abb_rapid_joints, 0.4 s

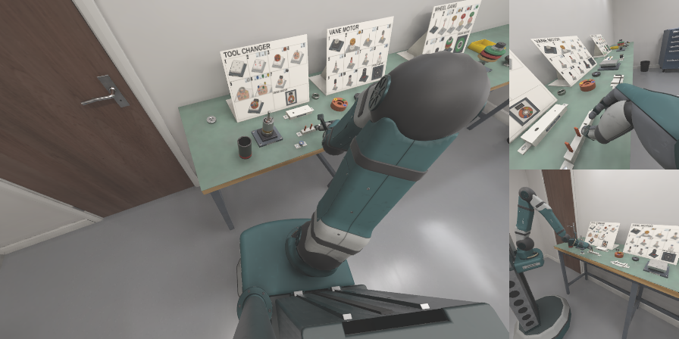R joints 24 13 139 -33 64, 542 -176 933, 73 26 -63, 34 -94 0, 8, tips 15 30 124, 16 63 126, 6 43 74. Torso joints 547. Base. Camera 9 166 1483, 52 -5 -85, -10 -99 0
MoveAbsJ [24.3,13.4,139.5,-32.6,64.3], vmax, fine, tool0;
g_MoveTo 7.7;
Set_thumb [15.4,30.5,124.4];
Set_index [15.9,63.1,125.9];
Set_middle [6.5,43.3,74.5];
Set_torso [546.5];
Set_base [0.0,0.0,0.0];

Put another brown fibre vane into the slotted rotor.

MoveAbsJ [23.9,14.1,139.0,-32.8,64.3], vmax, fine, tool0;
g_MoveTo 7.8;
Set_thumb [15.4,30.3,124.4];
Set_index [15.8,63.0,125.9];
Set_middle [5.7,43.1,74.2];
